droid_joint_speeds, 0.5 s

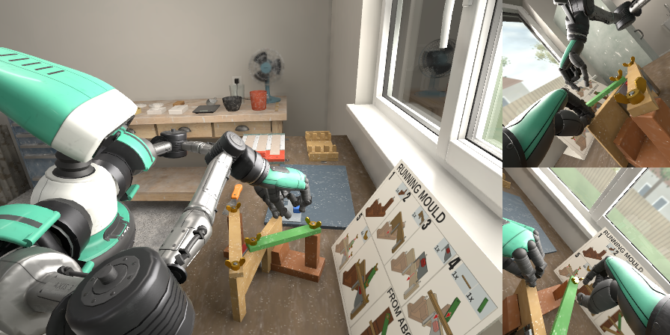R joints 117 35 -86 115 -119 77 -111, 526 2 1040, 22 4 -97, 94 26 23, 9, tips 15 30 124, 15 64 125, 6 43 74, -10 41 65, -21 39 59. L joints 66 75 -58 121 136 -25 -60, 495 101 976, 32 -58 -75, -29 70 -65, 0, tips 17 -53 120, 26 -56 127, 7 -52 126, -10 -41 63, -21 -40 56. Torso joints 182. Base. Camera 437 -600 1413, 0 92 -40, 100 -2 -6

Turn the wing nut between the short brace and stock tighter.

[-0.02, 0.35, 0.11, 0.30, 0.32, -0.30, -0.70, 0.89, 0.000, 0.000, 0.000, 0.000, 0.000, 0.000, 0.000, 0.000, 0.000, 0.000, 0.000, 0.000, 0.000, 0.000, 0.000, 0.00, 0.00, 0.00, 0.00, 0.00, 0.00, 0.00, 1.00, 0.000, 0.000, 0.000, 0.000, 0.000, 0.000, 0.000, 0.000, 0.000, 0.000, 0.000, 0.000, 0.000, 0.000, 0.000, 0.000, 0.000, 0.000, 0.000]
